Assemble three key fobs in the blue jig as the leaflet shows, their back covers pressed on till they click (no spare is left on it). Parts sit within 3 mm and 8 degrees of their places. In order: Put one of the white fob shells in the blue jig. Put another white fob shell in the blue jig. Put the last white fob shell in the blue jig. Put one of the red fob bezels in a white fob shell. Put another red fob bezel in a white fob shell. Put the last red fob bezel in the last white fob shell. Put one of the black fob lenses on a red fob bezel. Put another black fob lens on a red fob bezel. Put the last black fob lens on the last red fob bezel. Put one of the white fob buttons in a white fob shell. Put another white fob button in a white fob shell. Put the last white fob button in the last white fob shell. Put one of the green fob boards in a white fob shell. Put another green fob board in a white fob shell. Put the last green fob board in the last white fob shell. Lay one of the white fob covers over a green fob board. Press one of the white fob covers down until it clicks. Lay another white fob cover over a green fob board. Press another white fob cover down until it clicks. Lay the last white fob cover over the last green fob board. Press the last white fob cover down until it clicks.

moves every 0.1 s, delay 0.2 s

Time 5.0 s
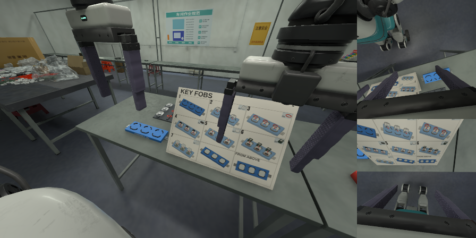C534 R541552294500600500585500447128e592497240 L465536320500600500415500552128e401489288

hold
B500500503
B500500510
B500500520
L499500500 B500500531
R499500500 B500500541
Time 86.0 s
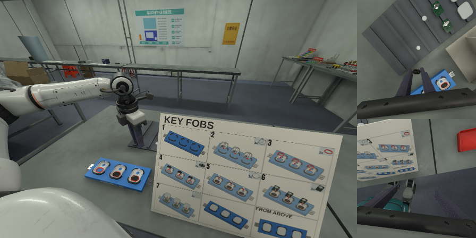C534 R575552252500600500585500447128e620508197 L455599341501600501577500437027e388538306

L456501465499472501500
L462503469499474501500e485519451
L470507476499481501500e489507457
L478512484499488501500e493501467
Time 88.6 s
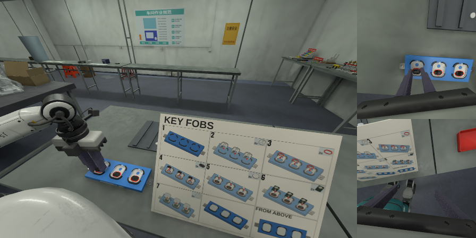C534 R575552252500600500585500447128e620508197 L425607317500600500600500499027e372553266

L500501500499500499505
L500499500e500495501
L500492500e499490501
L503486502500502500500e500487507
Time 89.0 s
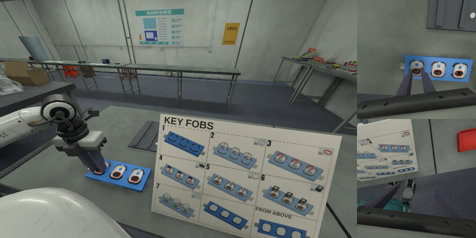C534 R575553252500600500585500447128e620508197 L425607317501600499600499499027e372553266

L515484512500506500500e502485524
L528486523500512500495
L539492533500519500500
L545498538500524500500
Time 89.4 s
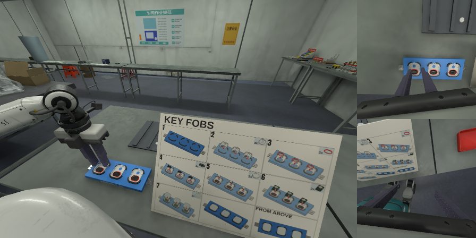C534 R575552252500600500585500447128e620508197 L429601321501600499600499492032e372548271

L548500539501526500500
L548500539501528499500
L548500540501529499500
L547500540501530499500e543492543
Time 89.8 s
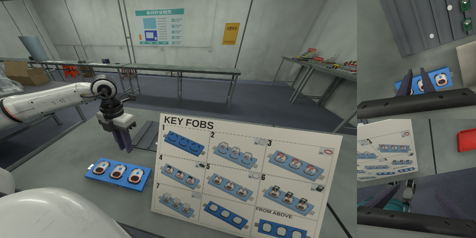C534 R575552252500600500585500447128e620508197 L449600338500600499590500456027e383542298

L547500540501532499500e545491538
L547500541502532499500e547491533
L547500540502531499500e550494529
L547500540501531499500
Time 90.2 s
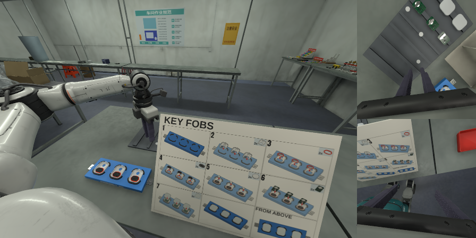C534 R575553252500600500585500447128e620508197 L471600355500600498560498420027e402539319

L547500541501530500500
L546500540502528500500
L542500537502527499500
L537502533502525499500
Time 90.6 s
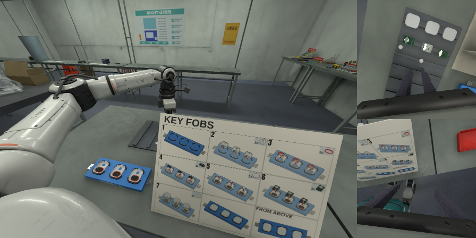C534 R574552252500600500585500447128e620508197 L492599373500600498518498402027e427536331

L528508526501518500500
L519512519501511500500
L509513512
L501512505502501500500
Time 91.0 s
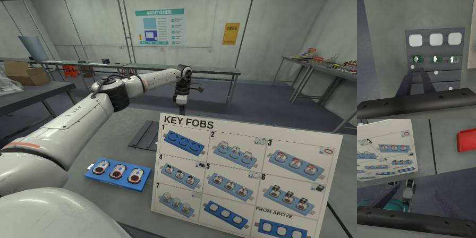C534 R574552252500600500585500447128e620508197 L507602385500600498486498401027e452537333

L499507502
hold
hold
hold
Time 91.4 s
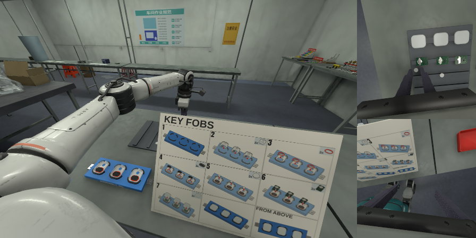C534 R575552252500600500585500447128e620508197 L509606387500600500483500401027e456539333

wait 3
L500504500
L500509501
L500510501
L501508500500500500486
hold
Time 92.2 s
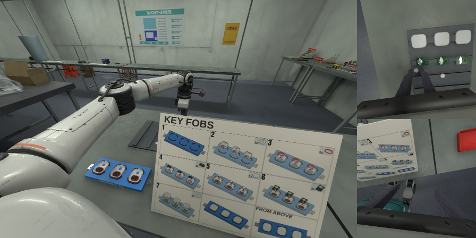C534 R575552252500600500585500447128e620508197 L509607387500600500483500401027e456540333

L500501500
hold
hold
hold
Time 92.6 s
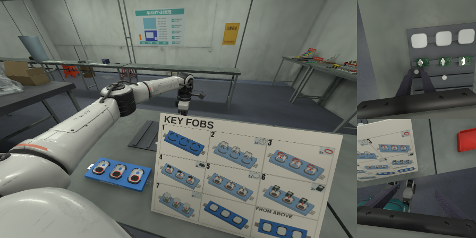C534 R575552252500600500585500447128e620508197 L509610387500600500483500401021e456541333

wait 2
L500498500
L500492500
L498485499
L489478492500498500500
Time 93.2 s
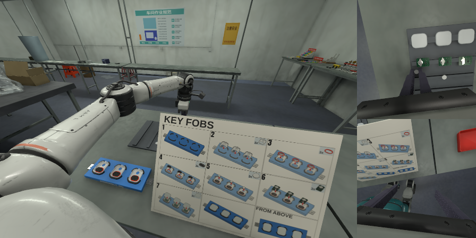C534 R575552252500600500585500447128e620508197 L509609387500600500483500401015e456541333

L478476483500497500500
L465484474500495500500
L456494466499493500500
L451499463499492500500
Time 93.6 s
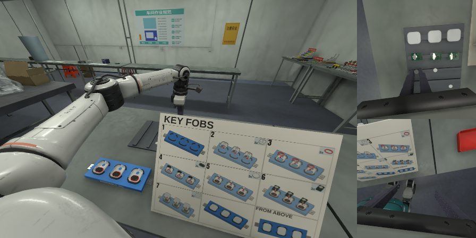C534 R575552252500600500585500447128e620508197 L502600382500600501487501401015e447537334

L451500462499492500500e439500482
L451501462499492500500e444501478
L451501462498491500500e448503474
L450501462498491500500
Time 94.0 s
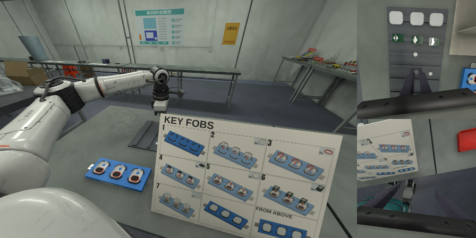C534 R575552252500600500585500447128e620508197 L481599366501600501498501400015e419537328

L451500462499491501500
L451500462499491501500
L451501462498491500500
L451501462498492500500
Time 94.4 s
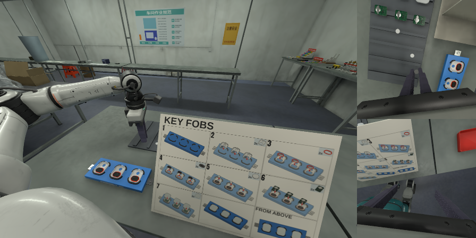C534 R575553252500600500585500447128e620508197 L459600349501600501512501401015e396540314

L452500463499492501500
L456501466499492501500e473511447
L461503470499493501500e480512452
L470508477499495500500e488509461
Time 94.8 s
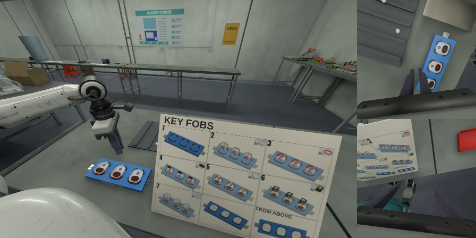C534 R575553252500600500585500447128e620508197 L438600332501600501525500403015e379543292

L478512484499497500500
L488514492
L496512497
L500507500
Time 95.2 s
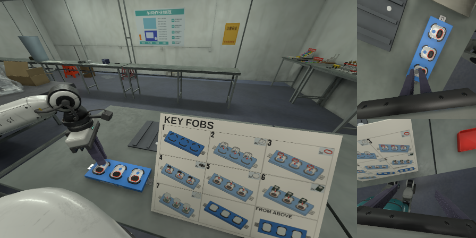C534 R575552252500600500585500447128e620508197 L426603323501600500531500405015e372547273

hold
hold
hold
hold
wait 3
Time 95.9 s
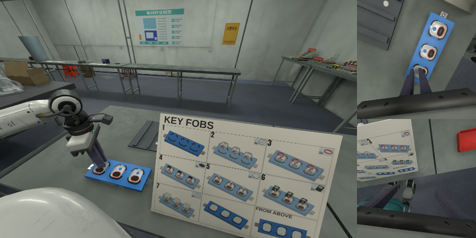C534 R575552252500600500585500447128e620508197 L426606323501600500531500405015e372546271

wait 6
L500502500
L500503500
hold
L499501500500500501506
hold
L500500500500500500500
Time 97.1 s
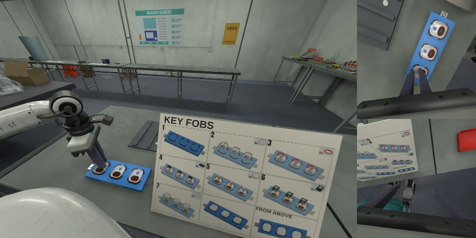C534 R575552252500600500585500447128e620508197 L426607323501600500531500405015e372546271

hold
L500499500
L500493500
L502487501500498500507
